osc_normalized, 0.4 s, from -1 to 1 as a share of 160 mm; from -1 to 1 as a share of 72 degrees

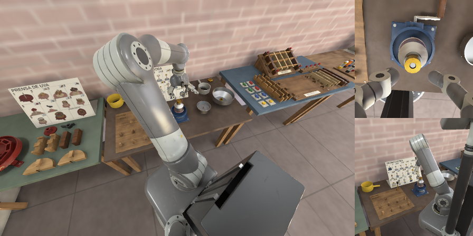R 448 -299 228, -1 -2 -100, -35 -93 2, 43, tips 0 -34 176, 30 124 158, 0 32 178, -30 125 157. Base. Camera -4 108 792, 45 -39 -80, -65 -76 0

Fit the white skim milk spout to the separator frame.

[0.000, -0.004, -0.002, 0.000, 0.000, 0.000, 0.43, 0.000, 0.000, 0.000, 0.000, 0.004, -0.006, 0.000, 0.000, 0.000, 0.000, -0.011, 0.007, 0.308, -0.015, -0.079]
